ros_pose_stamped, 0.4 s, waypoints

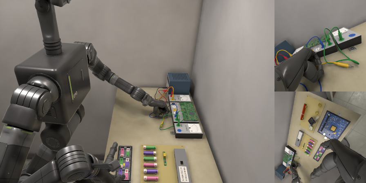R 301 -264 252, 19 94 -29, 23 -33 -92, 96, tips 15 -12 123, 21 106 124, 4 106 125, -13 107 122, -28 104 102. L 438 316 10, 33 -10 -94, -90 -34 -28, 0, tips 18 -39 107, 19 -50 108, 7 -44 70, -10 -40 62, -21 -40 56. Base. Camera 441 -748 835, -13 84 -52, 99 16 1
right_pose: {position: {x: 0.3013, y: -0.2641, z: 0.2517}, orientation: {x: -0.803, y: -0.039, z: -0.144, w: 0.577}}
right_gripper: {position: 0.0960}
right_thumb: {thumb_x: 0.0149, thumb_y: -0.0120, thumb_z: 0.1231}
right_index: {index_x: 0.0211, index_y: 0.1056, index_z: 0.1242}
right_middle: {middle_x: 0.0040, middle_y: 0.1063, middle_z: 0.1253}
right_ring: {ring_x: -0.0125, ring_y: 0.1067, ring_z: 0.1216}
right_little: {little_x: -0.0282, little_y: 0.1044, little_z: 0.1022}
left_pose: {position: {x: 0.4377, y: 0.3160, z: 0.0096}, orientation: {x: -0.801, y: 0.572, z: -0.165, w: 0.056}}
left_gripper: {position: 0.0000}
left_thumb: {thumb_x: 0.0178, thumb_y: -0.0390, thumb_z: 0.1066}
left_index: {index_x: 0.0193, index_y: -0.0504, index_z: 0.1079}
left_middle: {middle_x: 0.0067, middle_y: -0.0440, middle_z: 0.0702}
left_ring: {ring_x: -0.0098, ring_y: -0.0400, ring_z: 0.0620}
left_little: {little_x: -0.0209, little_y: -0.0397, little_z: 0.0560}
base: {forward: 0.0000, left: 0.0000, turn_left: 0.000}

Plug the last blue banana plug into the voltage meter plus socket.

right_pose: {position: {x: 0.3013, y: -0.2640, z: 0.2517}, orientation: {x: -0.803, y: -0.039, z: -0.144, w: 0.577}}
left_pose: {position: {x: 0.4317, y: 0.3215, z: 0.0108}, orientation: {x: -0.799, y: 0.578, z: -0.161, w: 0.050}}
left_gripper: {position: 0.0002}
left_thumb: {thumb_x: 0.0183, thumb_y: -0.0455, thumb_z: 0.1031}
left_index: {index_x: 0.0207, index_y: -0.0439, index_z: 0.1034}
left_middle: {middle_x: 0.0068, middle_y: -0.0441, middle_z: 0.0649}
left_ring: {ring_x: -0.0098, ring_y: -0.0411, ring_z: 0.0575}
left_little: {little_x: -0.0209, little_y: -0.0402, little_z: 0.0530}
